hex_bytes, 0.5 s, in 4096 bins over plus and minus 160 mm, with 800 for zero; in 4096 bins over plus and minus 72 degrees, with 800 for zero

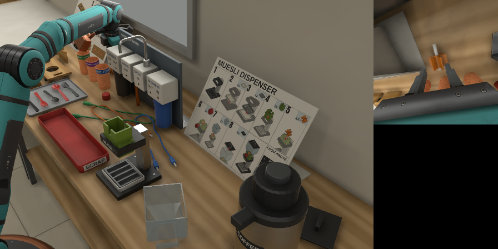R -342 754 1607, -9 99 13, 56 16 -81, 46. Base. Camera 835, 0 57 82, 100 0 0

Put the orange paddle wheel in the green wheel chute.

80783593D7F780B7FE961800800800
